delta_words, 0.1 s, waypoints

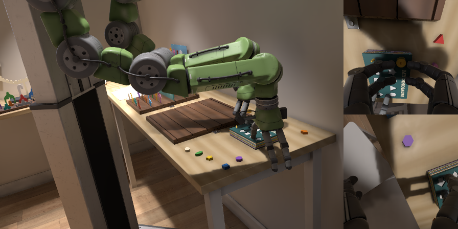R 218 454 816, 1 100 5, -5 -5 100, 126, tips 19 -94 133, 18 95 133, -18 95 133, -18 -94 134. L 224 438 1016, 3 100 -7, 91 0 41, 21, tips 19 19 130, 18 -19 131, -18 -17 130, -18 17 130. Base. Camera 454, -5 34 94, 99 16 0

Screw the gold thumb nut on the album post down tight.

R left 4 down 11 near 2 tipnear 3 cw 1t500500500i500492505m500490506r500500500 L right 8 away 7 ccw 30 open 1t500499500i500500500m500499500r500501500 B500500500
